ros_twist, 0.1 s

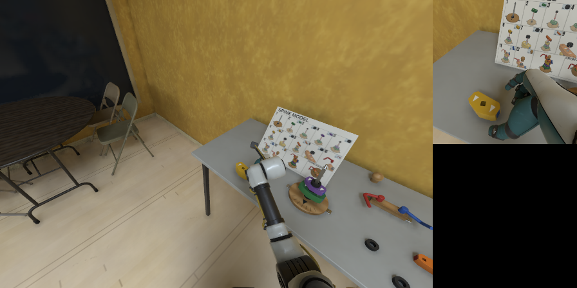R 590 -339 137, 48 31 -82, 53 -85 -1, 51, tips 15 2 124, 15 92 125, 7 43 74, -10 40 66, -21 39 60. Base. Camera 83 -25 722, 76 -19 -62, -24 -97 0

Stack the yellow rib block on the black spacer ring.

twist: {linear: {x: 0.042, y: 0.000, z: -0.057}, angular: {x: 0.07, y: -0.01, z: -0.46}}
gripper: {position: 0.051}
thumb: {thumb_x: 0.000, thumb_y: 0.000, thumb_z: 0.000}
index: {index_x: 0.000, index_y: 0.000, index_z: 0.000}
middle: {middle_x: 0.000, middle_y: 0.000, middle_z: 0.000}
ring: {ring_x: 0.000, ring_y: 0.000, ring_z: 0.000}
little: {little_x: 0.000, little_y: 0.000, little_z: 0.000}
cmd_vel: {linear: {x: 0.000, y: 0.000}, angular: {z: 0.00}}
